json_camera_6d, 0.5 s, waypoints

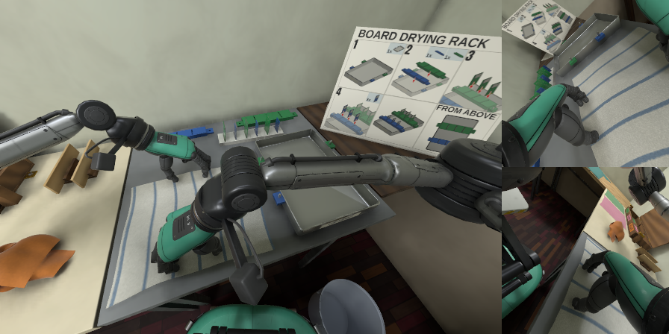R -107 173 322, 0 65 76, -96 21 -17, 62, tips 15 8 124, 24 85 125, 7 86 125, -10 40 66, -22 40 60. L -165 21 452, 2 65 76, -96 22 -17, 62, tips 15 -8 124, 24 -85 126, 6 -85 125, -10 -40 66, -22 -39 60. Base. Head 1 32. Camera 371, -1 -65 -76
{"right": {"position": [-0.107, 0.173, 0.322], "rotation": [0.269, 0.731, -0.627, -0.963, 0.205, -0.174], "gripper": 0.062, "thumb": [0.015, 0.008, 0.124], "index": [0.024, 0.085, 0.125], "middle": [0.007, 0.086, 0.125], "ring": [-0.010, 0.040, 0.066], "little": [-0.022, 0.040, 0.060]}, "left": {"position": [-0.165, 0.021, 0.452], "rotation": [0.280, 0.725, -0.630, -0.960, 0.224, -0.170], "gripper": 0.062, "thumb": [0.015, -0.008, 0.124], "index": [0.024, -0.085, 0.126], "middle": [0.006, -0.085, 0.125], "ring": [-0.010, -0.040, 0.066], "little": [-0.022, -0.039, 0.060]}, "base": [0.000, 0.000, 0.000], "head": [0.025, 0.565]}

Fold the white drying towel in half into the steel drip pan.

{"right": {"position": [-0.107, 0.174, 0.324], "rotation": [0.270, 0.729, -0.629, -0.963, 0.206, -0.174], "gripper": 0.044, "thumb": [0.015, 0.013, 0.124], "index": [0.024, 0.080, 0.125], "middle": [0.007, 0.080, 0.125], "ring": [-0.010, 0.040, 0.067], "little": [-0.021, 0.040, 0.060]}, "left": {"position": [-0.165, 0.024, 0.455], "rotation": [0.279, 0.721, -0.634, -0.960, 0.225, -0.168], "gripper": 0.044, "thumb": [0.015, -0.013, 0.124], "index": [0.024, -0.080, 0.126], "middle": [0.006, -0.080, 0.125], "ring": [-0.010, -0.040, 0.067], "little": [-0.021, -0.039, 0.060]}, "base": [0.000, 0.000, 0.000], "head": [0.025, 0.565]}
